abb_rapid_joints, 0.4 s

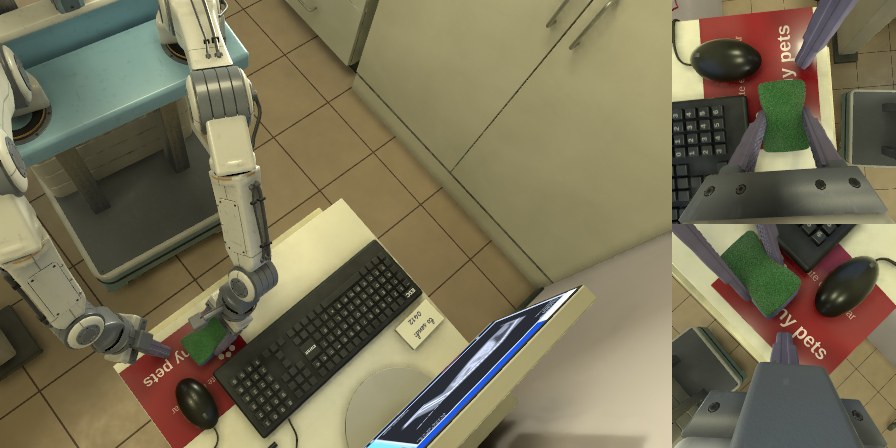R joints 10 49 107 68 22 -119, 768 -180 17, 30 31 -90, 73 -69 0, 0. L joints -19 61 74 37 40 87, 797 -92 26, 4 -42 -90, -99 -11 0, 49. Torso joints 755. Camera 972 -122 1110, -20 33 -92, 57 81 16
T_ROB_R: MoveAbsJ [9.5,49.4,106.8,67.7,22.5,-119.4], vmax, fine, tool0;
T_ROB_R: g_MoveTo 0.0;
T_ROB_L: MoveAbsJ [-18.9,61.3,74.0,37.2,39.7,87.0], vmax, fine, tool0;
T_ROB_L: g_MoveTo 49.4;
Set_torso [755.3];

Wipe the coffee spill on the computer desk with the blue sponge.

T_ROB_R: MoveAbsJ [9.4,49.9,106.5,67.7,22.2,-119.3], vmax, fine, tool0;
T_ROB_R: g_MoveTo 0.1;
T_ROB_L: MoveAbsJ [-17.9,62.5,71.4,36.2,41.2,87.4], vmax, fine, tool0;
T_ROB_L: g_MoveTo 48.0;
